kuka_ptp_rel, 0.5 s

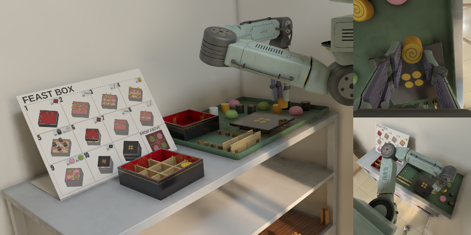R joints -36 108 77 125 -112 -91 14, 546 -188 102, -1 0 -100, -97 26 1, 32. Torso joints 618. Base. Camera -222 1027 458, 71 -64 -28, -69 -72 -10

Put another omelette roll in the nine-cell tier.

PTP_REL {A1 -19.18, A2 -4.22, A3 -8.16, A4 4.93, A5 -3.92, A6 -7.66, A7 13.86}
GRIP(31.7)
